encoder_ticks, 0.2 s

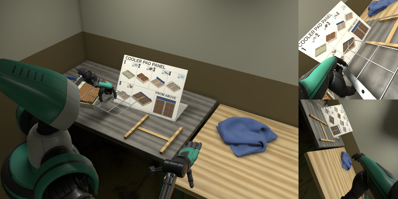R joints 31 64 -15 126 68 -54 -21, 513 -206 1031, 51 -1 -86, 50 82 28, 96, tips 15 -33 109, 21 127 110, 4 128 111, -12 128 107, -30 122 87. L joints 0 45 38 102 55 -82 -12, 431 547 922, 2 -1 -100, -100 -8 -1, 43, tips 14 -12 124, 15 -95 126, 6 -45 63, -10 -42 56, -22 -42 51. Torso joints 251. Base. Camera -12 -905 1923, 36 75 -56, 90 -44 -1
2399,2776,1876,3478,2824,1433,1815,96,15,-33,109,21,127,110,4,128,111,-12,128,107,-30,122,87,2053,2565,2476,3205,2670,1116,1915,43,14,-12,124,15,-95,126,6,-45,63,-10,-42,56,-22,-42,51,251,0,0,2048

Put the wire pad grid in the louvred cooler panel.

2398,2777,1877,3479,2824,1433,1815,96,15,-34,108,21,128,109,4,128,111,-12,128,107,-30,123,86,2040,2585,2542,3130,2698,1110,1843,28,15,-29,122,15,-78,127,6,-45,63,-11,-42,56,-21,-41,52,251,0,0,2048
